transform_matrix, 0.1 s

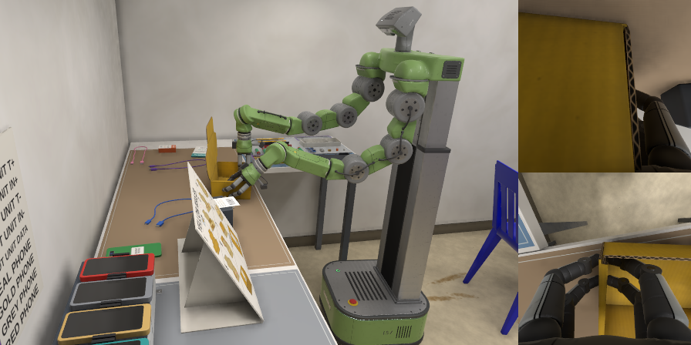R 651 -78 839, 0 -3 -100, 3 100 -3, 4, tips 19 -10 142, 18 10 142, -18 8 142, -18 -12 143. L 726 145 833, 77 -1 -64, 1 100 0, 7, tips 18 13 145, 18 -10 144, -18 -11 144, -18 11 144. Base. Camera 745 1593 1464, -9 -93 -35, -100 9 3
right matrix: -1.000 0.029 -0.004 0.651 0.029 0.999 -0.028 -0.078 0.003 -0.028 -1.000 0.839; gripper: 0.004; thumb: 0.019 -0.010 0.142; index: 0.018 0.010 0.142; middle: -0.018 0.008 0.142; ring: -0.018 -0.012 0.143
left matrix: -0.644 0.010 0.765 0.726 0.006 1.000 -0.007 0.145 -0.765 0.000 -0.644 0.833; gripper: 0.007; thumb: 0.018 0.013 0.145; index: 0.018 -0.010 0.144; middle: -0.018 -0.011 0.144; ring: -0.018 0.011 0.144
base: 0.000 0.000 0.000

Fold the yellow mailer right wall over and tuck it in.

right matrix: -1.000 0.020 -0.003 0.652 0.020 0.999 -0.030 -0.077 0.002 -0.030 -1.000 0.838; gripper: 0.000; thumb: 0.019 -0.001 0.138; index: 0.018 -0.013 0.131; middle: -0.018 -0.010 0.133; ring: -0.018 0.016 0.125
left matrix: -0.621 0.011 0.784 0.726 0.007 1.000 -0.008 0.146 -0.784 0.001 -0.621 0.808; thumb: 0.018 0.012 0.145; index: 0.018 -0.012 0.145; middle: -0.018 -0.010 0.144; ring: -0.018 0.010 0.144
